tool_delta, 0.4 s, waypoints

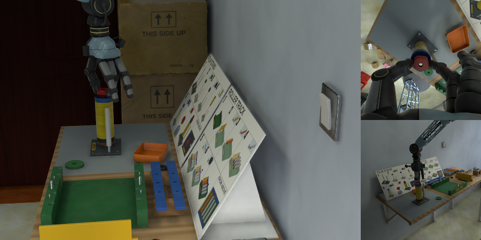R -255 523 1879, 1 100 0, 71 -1 -70, 36, tips 0 -31 175, 30 97 175, 0 28 177, -30 97 175. Camera 723, 0 32 95, 100 1 0

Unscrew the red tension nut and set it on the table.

R500500499501499413485t500520493i500498501m500469488r500498501
